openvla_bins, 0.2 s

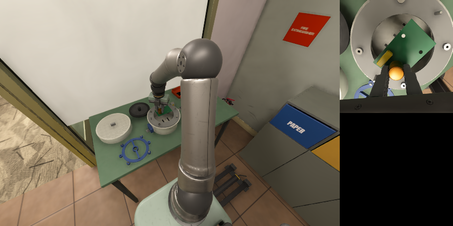R -62 -17 784, 0 69 73, 97 17 -15, 24. Base. Camera 723, 0 -68 -73

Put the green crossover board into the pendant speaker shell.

128 145 146 130 128 128 0 128 128 128
